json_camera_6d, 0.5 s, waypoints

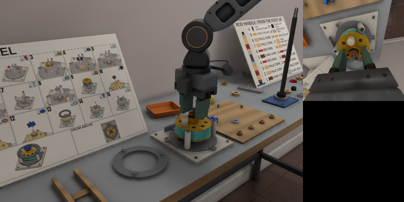R 108 24 694, 1 93 36, 62 28 -73, 41. Base. Camera 1119, -1 -93 -36
{"arm": {"position": [0.108, 0.024, 0.694], "rotation": [0.782, -0.229, 0.580, 0.624, 0.279, -0.730], "gripper": 0.041}, "base": [0.000, 0.000, 0.000]}

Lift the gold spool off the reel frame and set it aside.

{"arm": {"position": [0.109, 0.039, 0.700], "rotation": [0.781, -0.228, 0.581, 0.624, 0.280, -0.730], "gripper": 0.041}, "base": [0.000, 0.000, 0.000]}
